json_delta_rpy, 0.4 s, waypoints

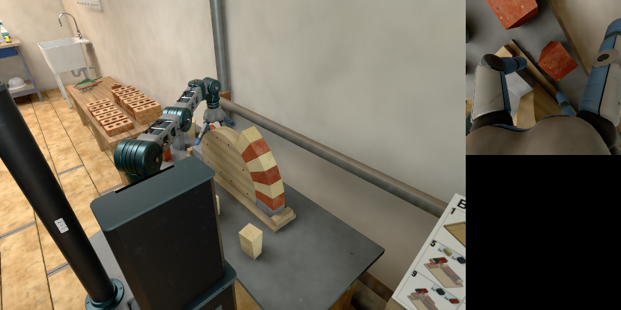R 480 -545 119, 0 0 -100, -99 -12 0, 88, tips 0 -53 157, 124 0 138, 0 54 157, -124 0 138. Base. Camera -572 113 821, 68 -48 -56, -61 -79 -7

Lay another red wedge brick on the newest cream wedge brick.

{"arm": {"position": {"x": 3.9, "y": -32.7, "z": -32.9}, "rotation": {"roll": -0.1, "pitch": -0.2, "yaw": 0.1}, "thumb": {"thumb_x": 0.0, "thumb_y": -0.9, "thumb_z": -0.1}, "index": {"index_x": 0.0, "index_y": 0.0, "index_z": 0.3}, "middle": {"middle_x": 0.0, "middle_y": 0.9, "middle_z": 0.0}, "ring": {"ring_x": 0.7, "ring_y": 0.0, "ring_z": 0.6}}}
